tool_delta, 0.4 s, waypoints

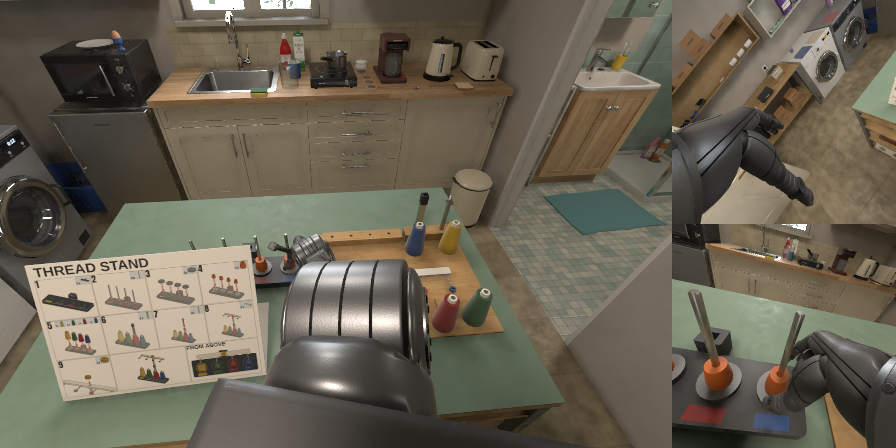R -129 665 592, -46 88 10, 20 -1 98, 34, tips 13 7 105, 12 72 106, 6 36 62, -8 34 55, -18 33 50. L -417 147 -172, 0 100 0, 99 0 -17, 81, tips 13 10 103, 18 -89 104, 3 -90 105, -11 -90 102, -24 -88 86. Base. Head -80 42. Camera 728, 0 67 74, 100 0 0

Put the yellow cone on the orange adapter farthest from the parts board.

R425537380492497518501t500500500i500499500m500500500r500500500l500500500 L500500500500500500500 B500500500
